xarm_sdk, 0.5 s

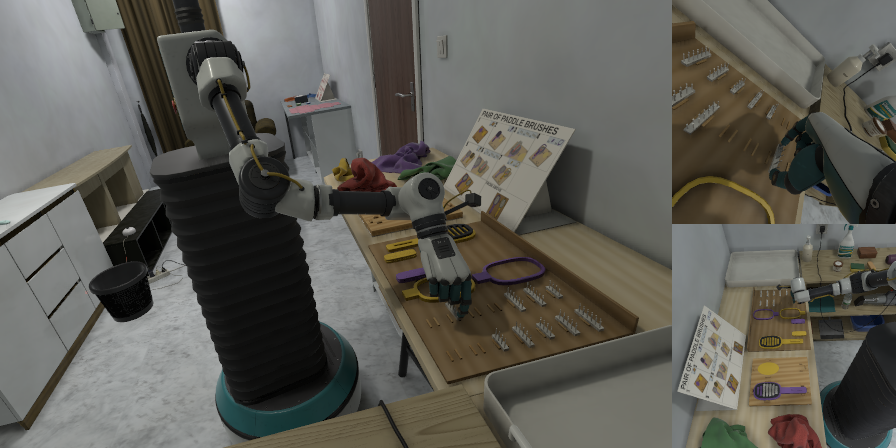R 300 -650 46, 0 0 -100, -19 -98 0, 25, tips 15 19 124, 15 75 125, 7 44 65, -10 41 58, -21 41 53. Base. Camera -71 -1140 525, 28 86 -42, 92 -36 -14
arm.set_servo_cartesian([300.0, -649.9, 45.8, -179.9, -0.1, -11.0])
arm.set_gripper_position(224)
arm.move_thumb(14.7, 18.9, 124.1)
arm.move_index(15.4, 74.6, 125.2)
arm.move_middle(6.7, 43.9, 64.7)
arm.move_ring(-9.6, 40.7, 57.7)
arm.move_little(-21.4, 40.6, 52.5)
base.move(0.0, 0.0, 0.0)

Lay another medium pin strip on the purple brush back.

arm.set_servo_cartesian([300.4, -649.7, 91.1, -179.8, 0.0, -10.9])
arm.set_gripper_position(90)
arm.move_thumb(16.4, 33.4, 122.0)
arm.move_index(17.1, 60.6, 123.1)
arm.move_middle(6.7, 44.9, 62.6)
arm.move_ring(-10.4, 41.5, 56.9)
arm.move_little(-21.5, 41.9, 50.9)
base.move(0.0, -0.1, 0.0)
